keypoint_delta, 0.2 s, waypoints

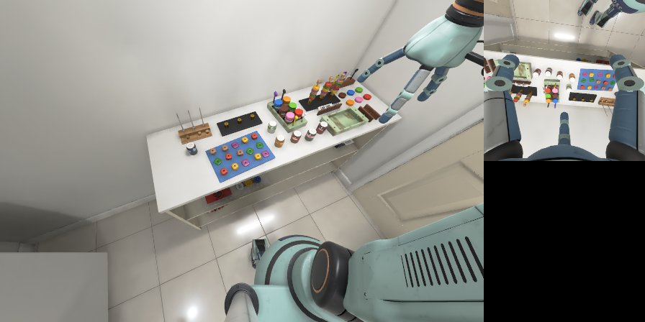R 360 263 330, 0 100 1, -100 0 1, 142, tips 0 -82 147, 71 41 147, -71 41 147. Base. Camera 717, 0 87 49, 100 0 0

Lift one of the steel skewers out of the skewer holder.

R500495500500500498500500498
